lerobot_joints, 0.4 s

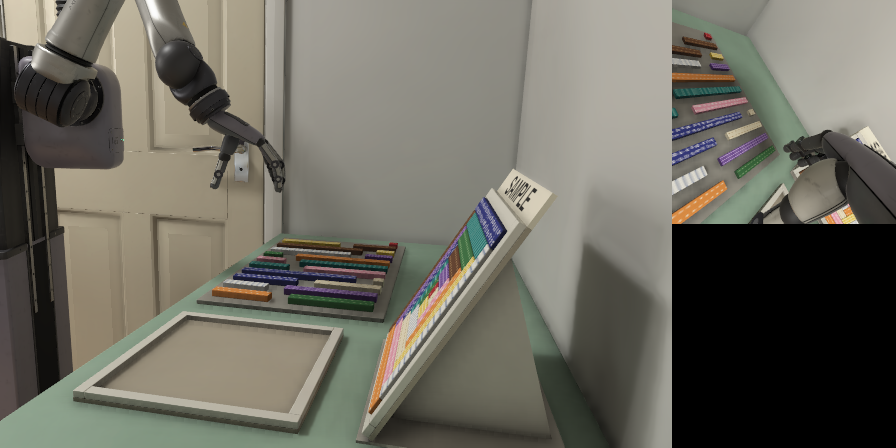R joints 154 0 -39 121 -94 34 74, 437 -334 201, 0 0 -100, 100 0 0, 81, tips 13 -10 103, 18 89 104, 3 90 105, -11 90 102. Torso joints 765. Base. Camera 529 -1170 302, 6 98 -19, 100 -5 3
{"j1.pos": 154.4, "j2.pos": 0.1, "j3.pos": -39.3, "j4.pos": 121.3, "j5.pos": -93.9, "j6.pos": 34.3, "j7.pos": 74.0, "grip.pos": 100, "thumb_x.pos": 12.5, "thumb_y.pos": -10.3, "thumb_z.pos": 103.3, "index_x.pos": 17.8, "index_y.pos": 89.0, "index_z.pos": 104.3, "middle_x.pos": 3.3, "middle_y.pos": 89.6, "middle_z.pos": 105.3, "ring_x.pos": -10.6, "ring_y.pos": 89.9, "ring_z.pos": 102.2, "t1.pos": 765.2, "forward.pos": 0.0, "left.pos": 0.0, "turn_left.pos": 0.0}

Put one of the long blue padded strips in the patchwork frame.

{"j1.pos": 154.5, "j2.pos": -0.1, "j3.pos": -39.2, "j4.pos": 121.4, "j5.pos": -93.8, "j6.pos": 34.2, "j7.pos": 73.9, "grip.pos": 100, "thumb_x.pos": 12.5, "thumb_y.pos": -10.3, "thumb_z.pos": 103.3, "index_x.pos": 17.8, "index_y.pos": 89.0, "index_z.pos": 104.3, "middle_x.pos": 3.3, "middle_y.pos": 89.6, "middle_z.pos": 105.3, "ring_x.pos": -10.6, "ring_y.pos": 89.9, "ring_z.pos": 102.2, "t1.pos": 765.2, "forward.pos": 11.7, "left.pos": -65.0, "turn_left.pos": 13.2}
